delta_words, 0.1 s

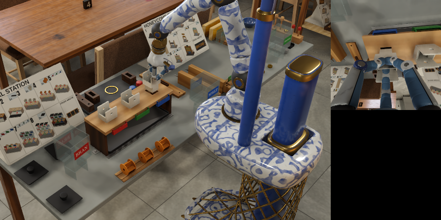R -29 1102 1637, -7 99 10, -97 -5 -22, 0, tips 0 -9 144, 6 0 144, -9 5 146. Base. Camera 1342, 1 62 79, 100 -1 0

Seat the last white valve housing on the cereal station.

R left 1 down 5 cw 1 open 19t500518489i475488479m527484478
